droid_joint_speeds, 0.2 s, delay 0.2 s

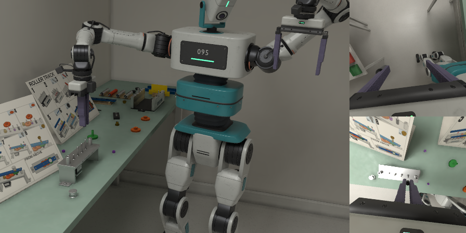R joints 107 50 -110 87 -79 84 -67, 516 -310 181, -1 0 -100, -98 -21 1, 12. L joints 24 135 4 110 141 -101 17, 265 389 439, 0 0 -100, 0 -100 0, 128. Torso joints 390. Base. Camera 1639 610 719, -85 -41 -33, -45 89 4

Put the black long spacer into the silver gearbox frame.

[0.01, 0.03, 0.00, 0.04, -0.01, 0.00, 0.01, 1.00, 0.04, 0.00, 0.00, 0.02, 0.01, -0.01, 0.01, 0.00, 0.000, -0.002, 0.000, 0.00]
